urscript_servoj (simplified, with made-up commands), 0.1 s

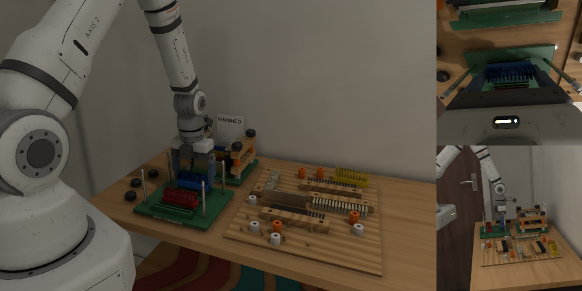R joints -16 40 118 0 22 -4, 499 128 56, 0 0 -100, 34 -94 0, 99. Torso joints 535. Camera -41 -498 491, 66 65 -38, 69 -72 -2
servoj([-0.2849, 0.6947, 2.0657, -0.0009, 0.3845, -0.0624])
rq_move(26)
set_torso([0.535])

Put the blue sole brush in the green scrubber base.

servoj([-0.2764, 0.7252, 2.0047, 0.0457, 0.4931, -0.1130])
rq_move(49)
